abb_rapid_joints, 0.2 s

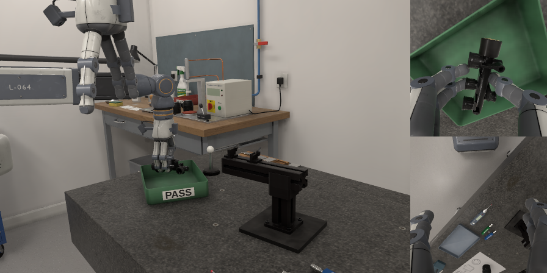R joints -22 115 132 0 -115 -69, 517 14 351, 0 0 -100, 0 100 0, 126, tips 0 -75 146, 12 74 147, -12 74 147. L joints 38 85 115 0 -86 -138, 470 499 77, -1 0 -100, 18 98 0, 25, tips 0 22 145, 12 -21 146, -12 -21 146. Torso joints 705. Camera 721 -466 404, -13 96 -24, 99 12 -4
T_ROB_R: MoveAbsJ [-21.5,114.8,132.2,0.0,-114.8,-68.5], vmax, fine, tool0;
T_ROB_R: g_MoveTo 126.1;
T_ROB_R: Set_thumb [0.0,-74.9,145.6];
T_ROB_R: Set_index [11.5,73.6,146.7];
T_ROB_R: Set_middle [-11.5,73.6,146.7];
T_ROB_L: MoveAbsJ [38.0,85.4,115.4,-0.2,-85.6,-138.2], vmax, fine, tool0;
T_ROB_L: g_MoveTo 25.4;
T_ROB_L: Set_thumb [0.0,21.7,144.8];
T_ROB_L: Set_index [11.5,-20.8,145.9];
T_ROB_L: Set_middle [-11.5,-20.9,146.0];
Set_torso [704.9];

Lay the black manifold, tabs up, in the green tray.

T_ROB_L: MoveAbsJ [38.1,82.5,119.6,-0.2,-82.8,-138.3], vmax, fine, tool0;
T_ROB_L: g_MoveTo 10.4;
T_ROB_L: Set_thumb [0.0,4.1,138.0];
T_ROB_L: Set_index [11.5,-6.1,141.4];
T_ROB_L: Set_middle [-11.5,-7.8,141.8];
